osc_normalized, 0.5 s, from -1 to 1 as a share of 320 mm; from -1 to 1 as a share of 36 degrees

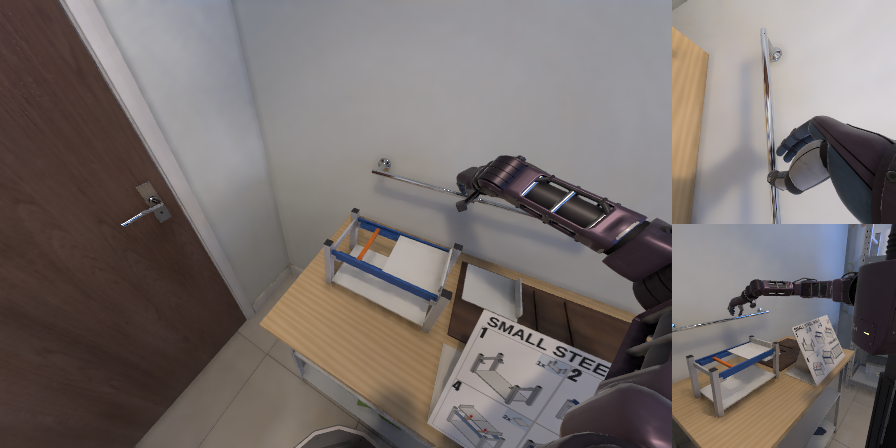R 566 -469 307, 17 -52 -84, 98 4 17, 20, tips 13 23 105, 17 56 105, 3 56 105, -11 56 102, -23 58 92. Base. Camera 133 -19 662, 73 -13 -67, -18 -98 0

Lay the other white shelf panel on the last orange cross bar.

[-0.191, -0.063, -0.146, 0.230, 0.097, -0.708, 0.49, 0.000, 0.000, 0.000, 0.000, 0.000, 0.000, 0.000, 0.000, 0.000, 0.000, 0.000, 0.000, 0.000, 0.000, 0.000, 0.000, 0.000, 0.000]
